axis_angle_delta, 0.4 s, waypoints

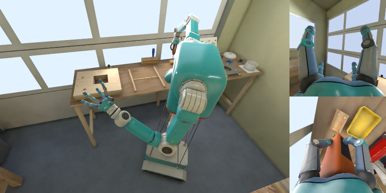R 138 -814 194, 2 -1 -100, -17 99 -1, 35, tips 0 -24 122, 25 0 121, 0 25 122, -23 0 122. L 515 279 419, 83 -24 51, -55 -52 65, 126, tips 0 73 123, 73 0 123, 0 -73 123, -73 0 123. Base. Camera 140 731 910, 14 -70 -70, -97 -23 3

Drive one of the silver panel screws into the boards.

right position: 0.0 0.1 -0.4; rotation: 0.91 0.34 0.24 0.2; gripper: 2.0; thumb: 0.0 3.0 -1.9; index: -4.2 0.0 -3.3; middle: 0.2 -4.2 -3.4; ring: 4.1 0.0 -3.2
left position: 0.0 -0.1 0.0
base: 0.0 0.0 0.0
